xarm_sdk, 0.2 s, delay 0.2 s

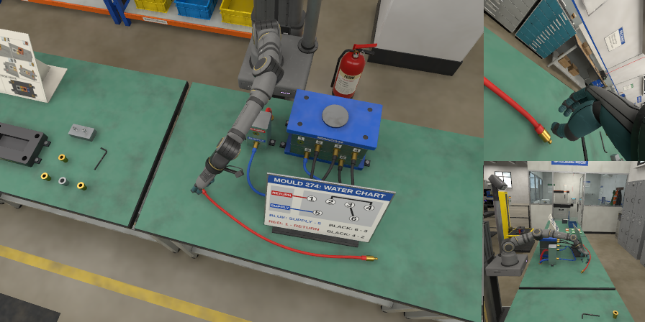R 698 -73 85, -3 -20 -98, 83 -55 9, 22, tips 13 24 104, 17 57 104, 3 59 104. Base. Camera 1055 246 1268, -38 -17 -91, -26 96 -7
arm.set_servo_cartesian([698.5, -73.2, 85.4, 174.9, 10.3, 55.9])
arm.set_gripper_position(231)
arm.move_thumb(13.2, 23.7, 103.5)
arm.move_index(17.4, 57.2, 104.5)
arm.move_middle(3.4, 59.2, 104.3)
base.move(0.0, 0.0, 0.0)

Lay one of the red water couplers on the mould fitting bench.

arm.set_servo_cartesian([698.8, -73.3, 84.9, 175.2, 9.9, 55.9])
arm.set_gripper_position(311)
arm.move_thumb(12.7, 18.6, 104.8)
arm.move_index(17.3, 60.8, 105.6)
arm.move_middle(3.4, 60.6, 105.4)
